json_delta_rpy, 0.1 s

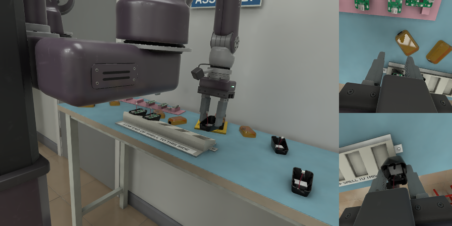R 341 -180 99, -9 -1 -100, -5 -100 2, 42. L 466 170 106, 0 0 -100, 5 -100 1, 43. Base. Camera -234 -454 302, 76 57 -30, 62 -78 8

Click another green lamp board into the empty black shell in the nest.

{"right": {"position": {"x": 5.3, "y": 23.8, "z": -0.8}, "rotation": {"roll": -0.2, "pitch": 0.6, "yaw": 0.4}, "grip": 0.36}, "left": {"position": {"x": 13.6, "y": 14.2, "z": -1.4}, "rotation": {"roll": 0.0, "pitch": 0.0, "yaw": 0.6}}}
